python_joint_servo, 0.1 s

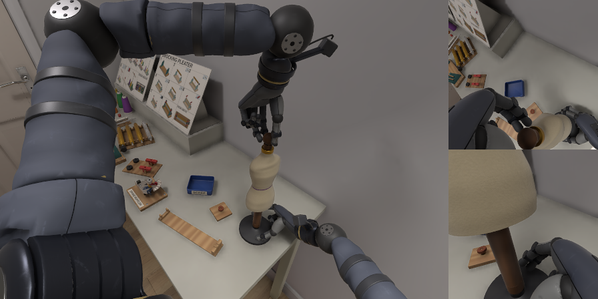R joints 54 -11 -80 41 116 -34 -18, 482 280 824, -50 56 -66, 69 72 9, 66, tips 20 6 125, 24 87 125, 8 87 125, -10 41 64, -21 39 58. L joints 140 51 -125 106 104 -96 114, 476 285 1160, -12 -32 -94, -33 -88 34, 31, tips 15 -24 125, 24 -70 126, 7 -70 125, -10 -40 66, -21 -39 60. Torso joints 713. Base. Head 45 37. Camera 110 61 1439, 57 57 -60, 71 -71 0
right.servo_j([0.941, -0.196, -1.402, 0.719, 2.030, -0.593, -0.315])
right.gripper.move(0.066)
right.move_thumb(0.020, 0.006, 0.125)
right.move_index(0.024, 0.087, 0.125)
right.move_middle(0.008, 0.087, 0.125)
right.move_ring(-0.010, 0.041, 0.064)
right.move_little(-0.021, 0.039, 0.058)
left.servo_j([2.438, 0.886, -2.177, 1.850, 1.819, -1.675, 1.990])
left.gripper.move(0.031)
left.move_thumb(0.015, -0.024, 0.125)
left.move_index(0.024, -0.070, 0.126)
left.move_middle(0.007, -0.070, 0.125)
left.move_ring(-0.010, -0.040, 0.066)
left.move_little(-0.021, -0.039, 0.060)
torso.move(0.713)
base.move(0.000, 0.000, 0.000)
head.move(0.786, 0.645)

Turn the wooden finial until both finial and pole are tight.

right.servo_j([0.937, -0.205, -1.403, 0.697, 2.029, -0.599, -0.324])
right.gripper.move(0.064)
right.move_thumb(0.015, 0.008, 0.125)
right.move_middle(0.006, 0.086, 0.125)
right.move_ring(-0.010, 0.041, 0.063)
left.servo_j([2.453, 0.812, -2.239, 1.789, 1.948, -1.737, 2.478])
left.move_thumb(0.015, -0.023, 0.125)
left.move_index(0.024, -0.069, 0.126)
left.move_ring(-0.009, -0.040, 0.066)
left.move_little(-0.021, -0.039, 0.059)
torso.move(0.712)
